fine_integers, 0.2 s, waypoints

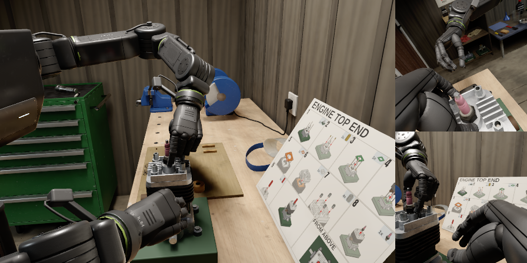R 482 -98 175, -18 76 -62, 79 49 36, 11, tips 13 27 105, 18 51 105, 3 51 105, -10 52 102, -23 53 92. L 463 44 199, -32 -11 -94, -31 95 -1, 16, tips 13 -19 104, 14 -58 105, 6 -37 56, -9 -35 48, -19 -35 44. Base. Camera 625 -479 462, -18 92 -35, 98 18 -4
48187,-9850,17479,-10068,-22168,-9241,1081,1266,2743,10454,1760,5087,10537,343,5080,10515,-1045,5150,10238,-2323,5314,9161,46257,4350,19875,4400,-27640,905,1608,1339,-1890,10430,1357,-5826,10512,571,-3690,5556,-861,-3522,4835,-1865,-3480,4422,0,0,0

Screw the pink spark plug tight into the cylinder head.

48120,-9779,17519,-10078,-22183,-9233,1085,1270,2738,10458,1758,5146,10579,344,5085,10520,-1047,5144,10240,-2312,5362,9165,46057,4452,20028,10668,-26074,2118,1584,1294,-1893,10399,1257,-5874,10565,571,-3690,6056,-861,-3422,5335,-1765,-3280,4822,-5,6,-1
